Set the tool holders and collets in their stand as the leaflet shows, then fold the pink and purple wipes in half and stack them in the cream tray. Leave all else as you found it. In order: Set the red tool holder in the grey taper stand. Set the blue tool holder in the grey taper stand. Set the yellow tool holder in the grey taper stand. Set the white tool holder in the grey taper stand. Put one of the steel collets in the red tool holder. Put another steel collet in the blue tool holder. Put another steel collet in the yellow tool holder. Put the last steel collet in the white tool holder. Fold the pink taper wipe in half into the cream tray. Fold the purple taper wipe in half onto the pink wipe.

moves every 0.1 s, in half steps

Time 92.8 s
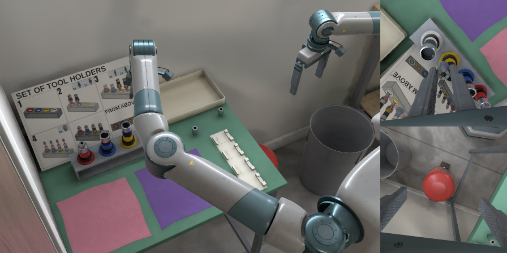C549 R611787547500600500423500436128e694732557 L460783508487599501492500400022e490733427

L374508448500482503500
L376514449500482503500
L381518450500484503500
L405530458500488503500
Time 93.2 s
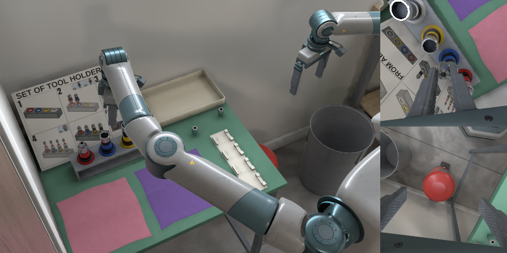C549 R611787547500600500423500436128e694732557 L439785500487599499502500400022e490733427

L435540472500492503500
L467534484
hold
hold
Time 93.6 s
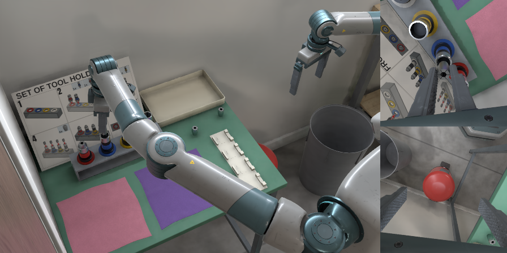C549 R611787547500600500423500436128e694732557 L433790498486599499504499400022e491736429

L502500496
hold
hold
L503514497
L505530496
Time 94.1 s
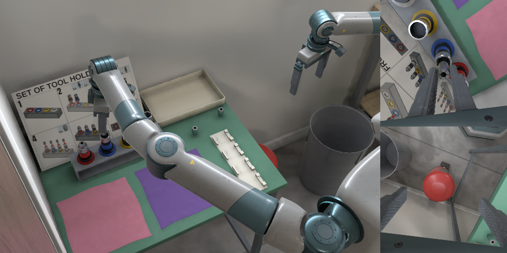C549 R611787547500600500423500436128e694732557 L433791498486599499504499400022e491736429

L506542495502498499500
L505542496
L505530496
hold
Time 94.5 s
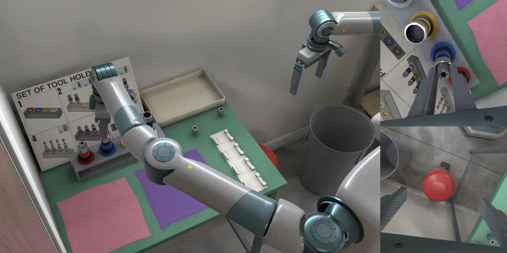C549 R611787547500600500423500436128e694732557 L433798498486599499505500400022e489740427

hold
hold
L503500497500500500515
hold
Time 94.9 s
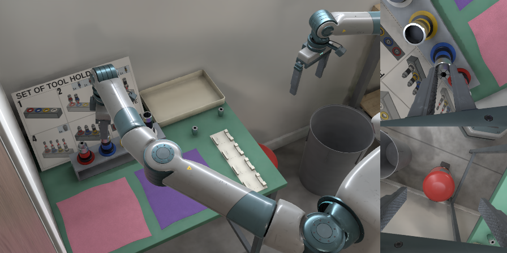C549 R611787547500600500423500436128e694732557 L433798498486599500505500400033e489740426

hold
hold
L503492497
L507470499500502500500
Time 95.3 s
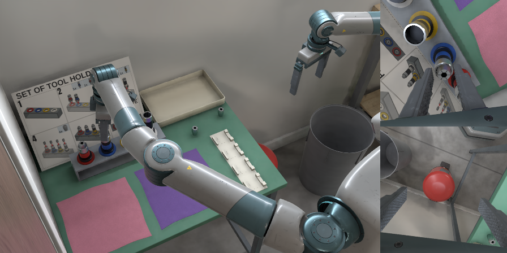C549 R611787547500600500423500436128e694732557 L433798498486599499505500400037e489740426

L517446501502504499503
L550440515502516499500
L588452527501528502503
L615466540501536502500
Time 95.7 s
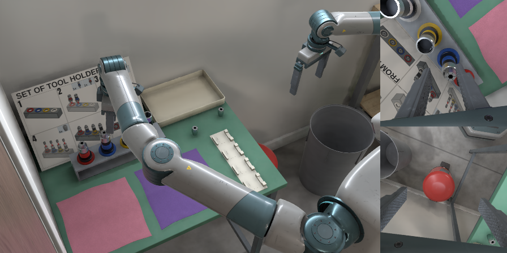C549 R611787547500600500423500436128e694732557 L442790501486599501495501400043e488736424

L629476544500540500500
L633484548500542500500
L634490550500544500500
L634494553500544500500
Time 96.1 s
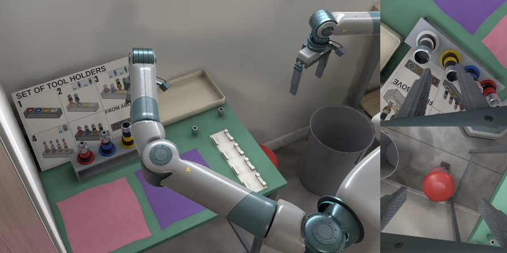C549 R611787547500600500423500436128e694732557 L463787509485599505471501404043e487735423

L634498553500544497500
L633508551500544497500
L629522549500544497500
L617546546500540500500
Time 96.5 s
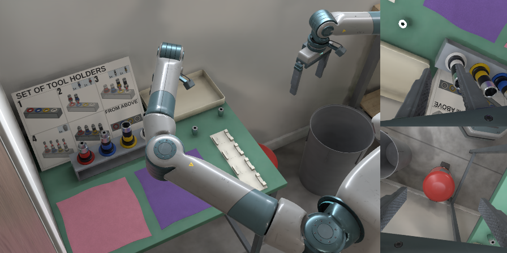C549 R611787547500600500423500436128e694732557 L485789518488599508448501414043e490736428

L609568543500536500500
L601586539500534500500
L597594537500532497500
L590598533502530499500
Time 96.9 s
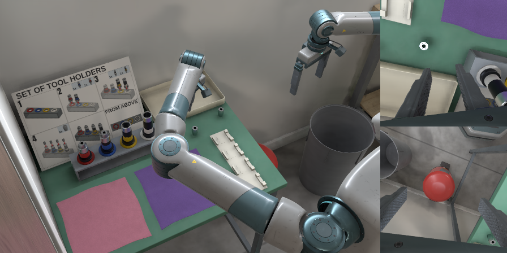C549 R611787548500600500423500436128e694732557 L502803525489599510433500426043e493743434

L580600531502526499500
L561594521500520500500
L537582512500512500500
L517554504
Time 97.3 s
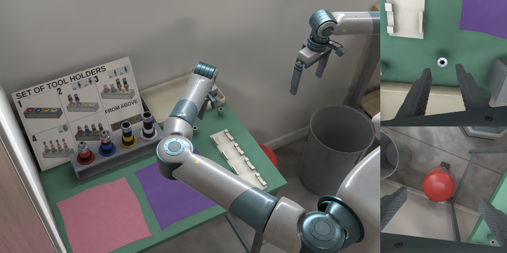C549 R611787548500600500423500436128e694732557 L511819529490599511425500434043e496752439

hold
hold
L500500497
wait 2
L500516497
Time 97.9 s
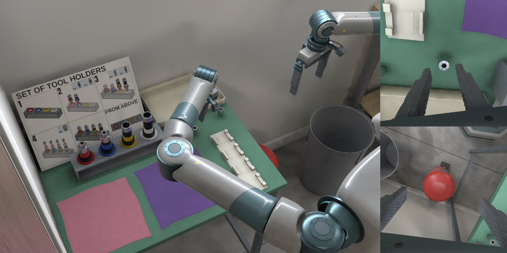C549 R611787548500600500423500436128e694732557 L511821529490599511425500434043e496754439

L500532497
L499544496500502500500
L499544496
L499532496
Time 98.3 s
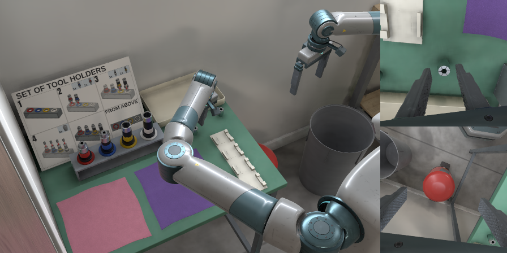C549 R611787548500600500423500436128e694732557 L511827529491599511425500434043e497757439

hold
hold
hold
L500498497500500500460
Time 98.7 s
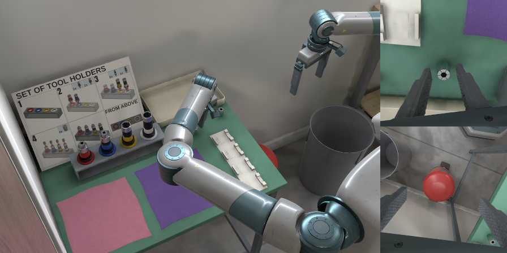C549 R611787547500600500423500436128e694732557 L511829529490599511424500435043e497759439

L500498497500500500460
L500498497500500500468
hold
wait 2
L499470496
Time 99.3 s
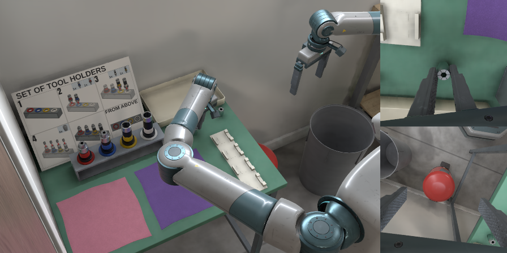C549 R611787548500600500423500436128e694732557 L511829529490599511424500435023e497759439

L492440494
L473408487500498500500
L453392480
L437386473500496500500
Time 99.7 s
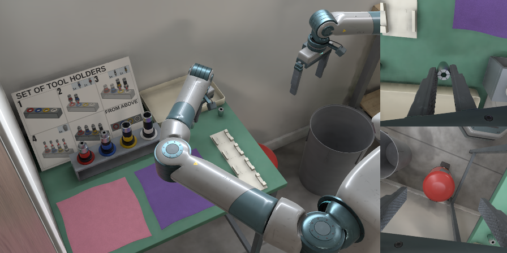C549 R611787548500600500423500436128e694732557 L506815527490599511425500434023e495752437

L428386470
L424386468500496500500
L424386468500496500500
L421388468500496500500
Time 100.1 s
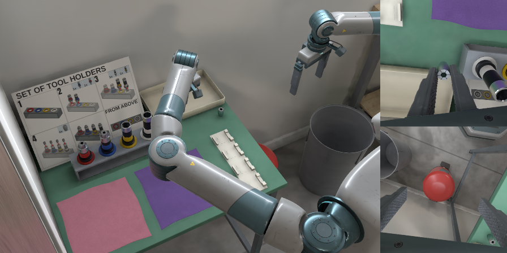C549 R611787547500600500423500436128e694732557 L494797523490599511426500432023e492742432

L417392466500496500500
L405414461500496500500
L392440456500494500500
L380466451501494502500
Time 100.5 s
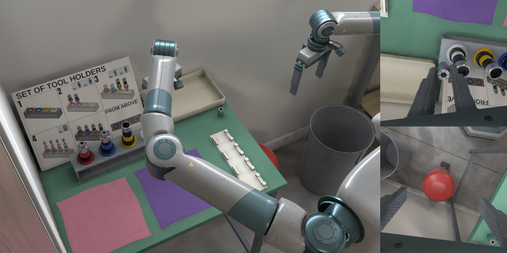C549 R611787547500600500423500436128e694732557 L478784517491599511428501431023e490734427

L374484451501494502500
L370494449501494502500
L378502452501494502500
L403518460
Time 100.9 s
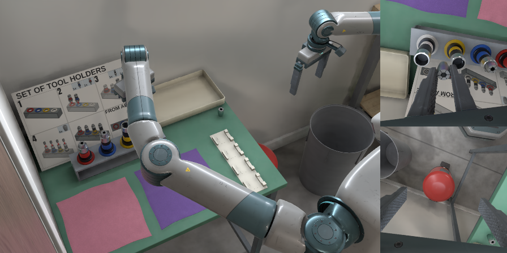C549 R611787547500600500423500436128e694732557 L457783509490599511430501428023e487734422

L437532473
L468530485498498501500
hold
hold
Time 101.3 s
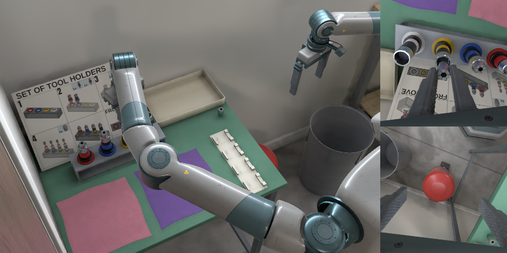C549 R611787547500600500423500436128e694732557 L451787507490599510431501427023e487736421

L500500497
hold
hold
L502514496501500502500
L503528497
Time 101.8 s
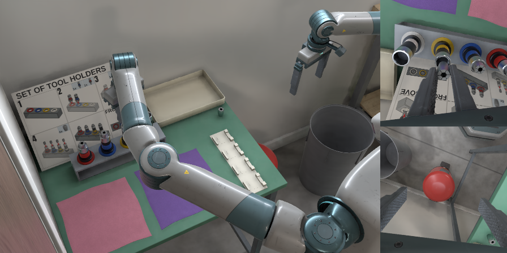C549 R611787547500600500423500436128e694732557 L451788507490599510431500427023e486737421

L502540496
L502540496
L503528497
hold
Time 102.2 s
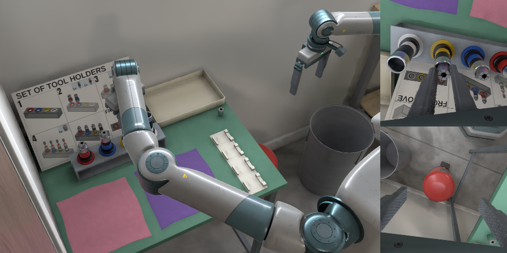C549 R611787547500600500423500436128e694732557 L451795507489599511431500427023e485740419

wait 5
L503498497
hold
hold
hold
L502498499500500500514
